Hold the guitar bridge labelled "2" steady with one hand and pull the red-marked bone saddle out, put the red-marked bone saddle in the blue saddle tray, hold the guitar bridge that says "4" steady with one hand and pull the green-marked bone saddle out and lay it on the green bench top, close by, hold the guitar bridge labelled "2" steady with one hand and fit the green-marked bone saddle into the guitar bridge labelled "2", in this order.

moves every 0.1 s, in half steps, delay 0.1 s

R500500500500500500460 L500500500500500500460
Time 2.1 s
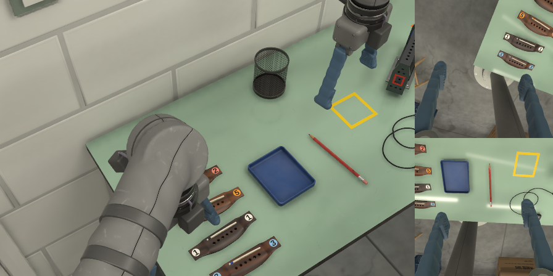C554 R560690418500600500571500571124e635644448 L484699341500600500571500571124e464640260

R491506499500524500460 L499504506502502497460
R477514496500564500460 L496512519504502493460
R457526494500598500460 L492522533508504491500
R441536491500618500460 L492532546509506489460
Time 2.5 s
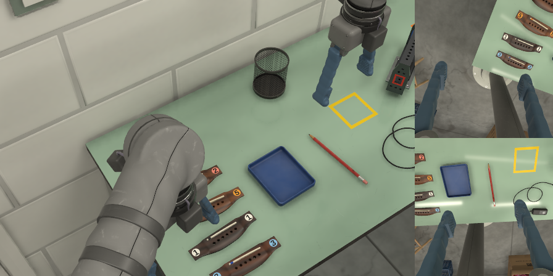C554 R557692418500600500587500550083e632646448 L484700343503600502572497570101e464642261

R431544487500626500460e425554498 L490536552510506487460
R425548486500628500460e421560493 L490540557510506487460
R423550485500628500466e421564488 L489540558512506488460
R425550486502628501500e426550487 L489542558512506488460
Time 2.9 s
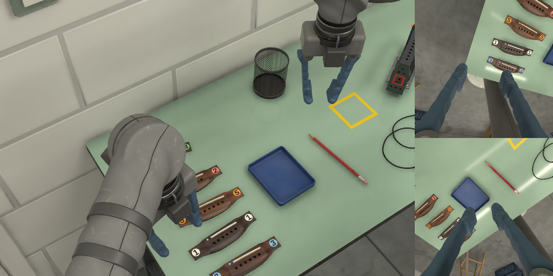C554 R545699416501600499598499482010e620655447 L482706352510599506573488567041e464649266

R424548488502630501500e428544484 L491542559512506488460
R424550488502630501500e433534484 L489542558511506490500
R422550487501630503500e435528480 L489542558512506488500
R423550485501628503500e438524480 L489542558512506488500
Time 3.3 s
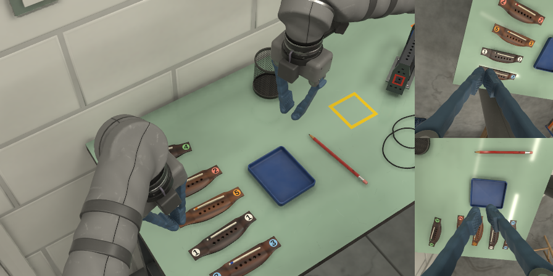C554 R533707414501600500563499422009e608661444 L480713362517598511575480564000e464656271

R425550486502628501500e437528477 L489542558512506488500
R424550488502628501500e438526475 L490544557511506490500
R424552488502630501500e439524474 L490542557511506490500
R424552488501630503500e440524472 L490544557512506488500
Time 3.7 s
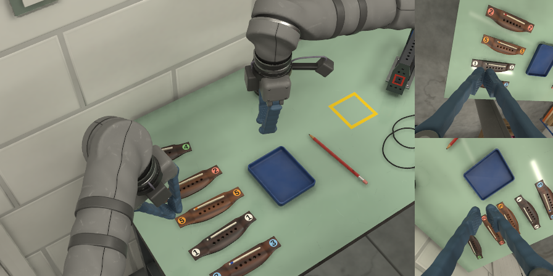C554 R521715411501600500496500400009e597664440 L479720371524596516575471559000e466663277

R425552486501630503500e441524470 L490544557512506488500
R426552487502630501500e440520467 L490546557512506488500
R426552487502628501500e441518466 L488546556511506490500
R426554487502628501500e441520463 L489546554510506487500
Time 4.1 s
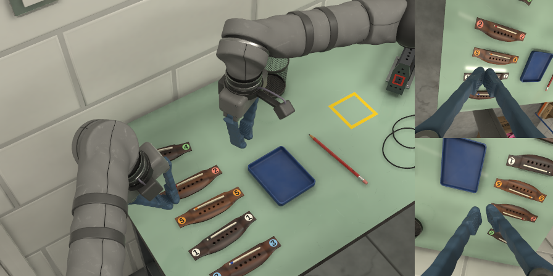C554 R509723409501600500432500427009e587668435 L477727380531593520575463555000e469670284

R426556487502628501500e443520459 L489546554510506487500
R428556488501630503500e444518458 L490546552512504488500
R428556488501630503500e445516456 L490548552511504490500
R430558489502630501500e444518453 L491550551511504490500
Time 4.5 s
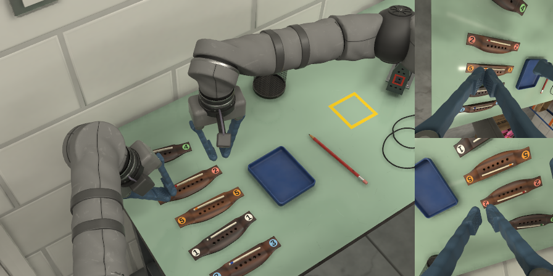C554 R497732407501600499401501490009e578670428 L475734388539589524574455550000e473676293

R431560487502628501500e444518449 L491552551511506490500
R435562488502628501500e446522445 L493556544511506490500
R446560489502630501500e457524451 L493552535511506490500
R460554493501630503500e469524461 L496546526511506490500
